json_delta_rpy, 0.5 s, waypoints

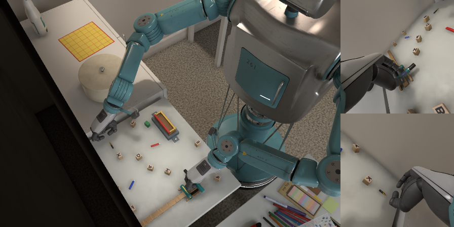R 662 -270 51, 0 0 -100, 99 -16 0, 5, tips 18 33 106, 18 61 107, 6 43 73. L 537 81 39, 0 1 -100, -99 16 0, 8, tips 19 -39 123, 25 -63 126, 7 -62 126. Base. Camera 833 294 1020, -36 -41 -84, -73 68 -2

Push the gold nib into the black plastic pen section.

{"right": {"position": {"x": 0.1, "y": -0.2, "z": -0.4}, "grip": 0.06, "thumb": {"thumb_x": 0.0, "thumb_y": -1.0, "thumb_z": 1.0}, "index": {"index_x": 0.0, "index_y": 1.0, "index_z": 1.0}, "middle": {"middle_x": 0.0, "middle_y": 0.0, "middle_z": 1.1}}, "left": {"position": {"x": 1.1, "y": -44.5, "z": 46.0}, "rotation": {"roll": -1.7, "pitch": 1.1, "yaw": -6.5}, "grip": 0.00, "thumb": {"thumb_x": 2.5, "thumb_y": -21.7, "thumb_z": -9.9}, "index": {"index_x": -2.4, "index_y": 13.2, "index_z": -4.3}, "middle": {"middle_x": -1.0, "middle_y": 12.3, "middle_z": -5.6}}, "base": {"forward": 0.1, "left": 0.0, "turn_left": 0.0}}
